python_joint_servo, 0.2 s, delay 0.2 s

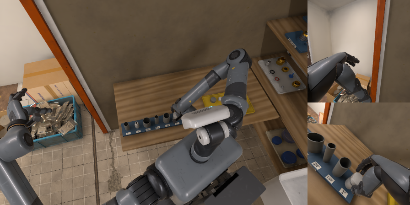R joints 81 76 -116 138 -157 67 -61, 372 -214 84, 0 0 -100, 97 -25 0, 43, tips 17 17 123, 26 76 125, 6 77 124, -13 40 66. L joints 8 81 29 97 -88 56 -143, 566 371 571, 51 -53 -67, -86 -37 -36, 96, tips 17 13 122, 29 -106 123, 6 -107 125, -18 -107 121. Torso joints 746. Camera -19 228 1208, 42 -29 -86, -59 -80 -2
right.servo_j([1.422, 1.322, -2.023, 2.402, -2.740, 1.177, -1.069])
right.gripper.move(0.043)
right.move_thumb(0.017, 0.017, 0.123)
right.move_index(0.026, 0.076, 0.125)
right.move_middle(0.006, 0.077, 0.124)
right.move_ring(-0.013, 0.040, 0.066)
left.servo_j([0.136, 1.418, 0.509, 1.700, -1.537, 0.985, -2.491])
left.gripper.move(0.096)
left.move_thumb(0.017, 0.013, 0.122)
left.move_index(0.029, -0.106, 0.123)
left.move_middle(0.006, -0.107, 0.125)
left.move_ring(-0.018, -0.107, 0.121)
torso.move(0.746)

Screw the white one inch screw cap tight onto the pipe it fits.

right.servo_j([1.413, 1.309, -2.009, 2.395, -2.722, 1.204, -1.046])
right.gripper.move(0.033)
right.move_thumb(0.017, 0.022, 0.123)
right.move_index(0.026, 0.071, 0.125)
right.move_middle(0.006, 0.072, 0.124)
right.move_ring(-0.013, 0.041, 0.066)
left.servo_j([0.136, 1.418, 0.509, 1.698, -1.536, 0.985, -2.493])
